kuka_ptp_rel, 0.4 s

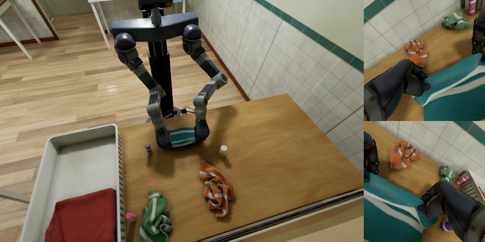R joints -40 42 44 83 -18 -72 -3, 615 -83 874, 8 16 -98, 100 -4 7, 5, tips 16 32 125, 22 52 126, 7 52 127, -12 48 122, -27 49 109. L joints 29 57 -71 81 32 -64 49, 620 85 872, 7 -17 -98, -100 1 -7, 4, tips 15 -34 125, 21 -55 127, 5 -53 127, -13 -49 123, -28 -49 109. Torso joints 550. Base. Camera 1078 -125 1733, -58 15 -80, 26 96 -1

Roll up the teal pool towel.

R: PTP_REL {A1 -3.30, A2 -6.92, A3 1.51, A4 4.56, A5 6.58, A6 13.82, A7 -2.66}
R: GRIP(0.0)
L: PTP_REL {A1 4.15, A2 -5.44, A3 -3.45, A4 5.39, A5 -15.41, A6 8.99, A7 5.46}
L: GRIP(0.0)
